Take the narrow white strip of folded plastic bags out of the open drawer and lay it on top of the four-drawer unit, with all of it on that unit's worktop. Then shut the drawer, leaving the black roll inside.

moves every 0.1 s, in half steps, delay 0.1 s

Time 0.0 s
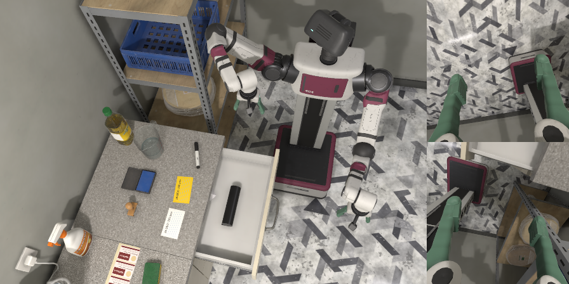C562 R499836462500600500403500524100e471774514 L600889357500600500403500525100e613853414

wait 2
R500498496497506499500
R503494490495514498500
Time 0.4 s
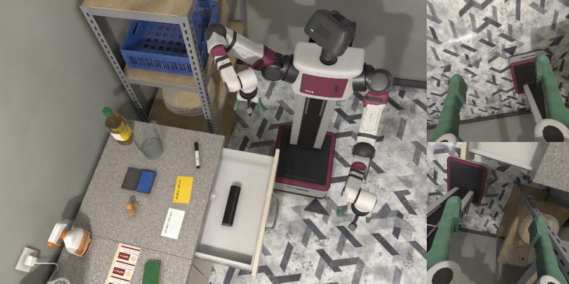C562 R499836462500600500403500524100e471774514 L600889357500600500403500525100e613853414

R504490483493520494500
R506486476491528493500
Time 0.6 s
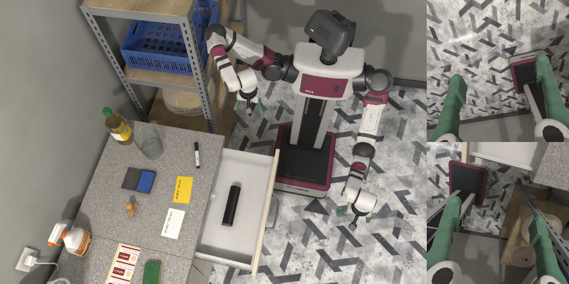C562 R500836461501600498404501529100e470774514 L600889357500600500403500525100e613853414

R508480471487536490500
R509476464486544486500
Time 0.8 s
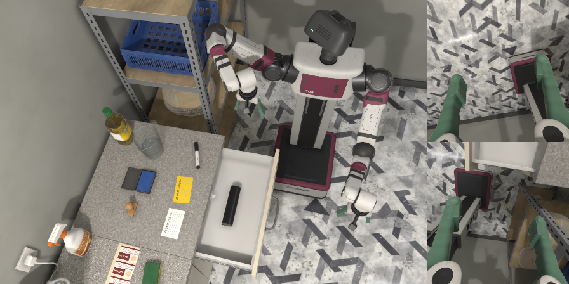C562 R500834458503600494408505539100e471774514 L600889357500600500403500525100e613853414

R509470458484552483500
R509464453483560479500
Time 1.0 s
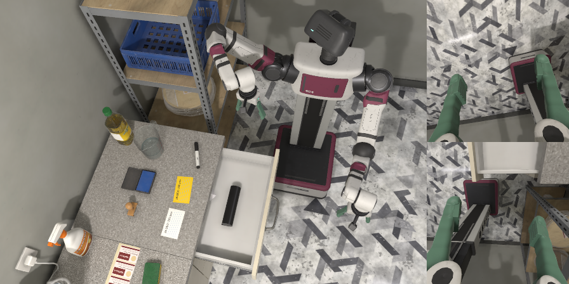C562 R501831454507599488416512553100e471774514 L600889357500600500403500525100e613853414

R510456449481564475500
R508448445481568469500
